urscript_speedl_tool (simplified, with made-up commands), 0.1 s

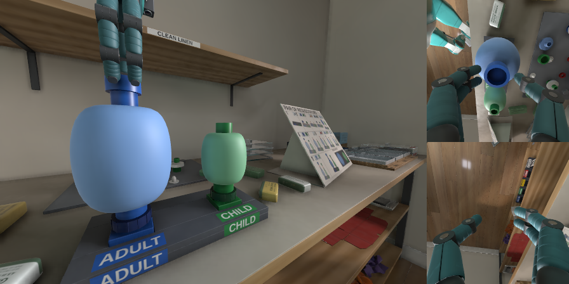R 414 56 148, 0 100 0, -67 0 75, 56, tips 0 -37 146, 12 36 147, -12 36 147. L -127 -67 213, 0 100 -2, -49 1 87, 57, tips 0 37 145, 12 -37 146, -12 -36 146. Base. Camera 183, 0 11 99, 100 0 0

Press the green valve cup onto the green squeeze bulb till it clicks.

right: speedl(in_tool([0.000, 0.000, 0.000, 0.00, 0.00, 0.00]), a=5)
right: rq_move(141)
right: set_thumb([0.000, 0.000, 0.000])
right: set_index([0.000, 0.000, 0.000])
right: set_middle([0.000, 0.000, 0.000])
left: speedl(in_tool([0.000, 0.000, 0.000, 0.00, 0.00, 0.00]), a=5)
left: rq_move(133)
left: set_thumb([0.000, 0.000, 0.000])
left: set_index([0.000, 0.000, 0.000])
left: set_middle([0.000, 0.000, 0.000])
set_base([0.000, 0.000, 0.00])
